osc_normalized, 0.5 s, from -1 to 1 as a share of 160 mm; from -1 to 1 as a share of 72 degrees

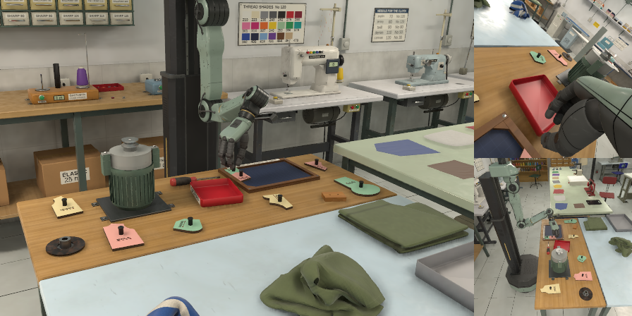R 456 -113 91, 1 -6 -100, 24 -97 7, 25, tips 19 34 149, 31 78 150, 8 78 150, -13 49 80. Base. Camera 1879 -995 679, -80 50 -32, 53 85 2

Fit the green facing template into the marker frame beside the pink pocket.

[0.490, -0.718, 0.025, 0.001, 0.000, -0.022, 0.56, 0.000, 0.000, 0.000, 0.000, 0.000, 0.000, 0.000, 0.000, 0.000, 0.000, 0.000, 0.000, 0.000, 0.000, 0.000]
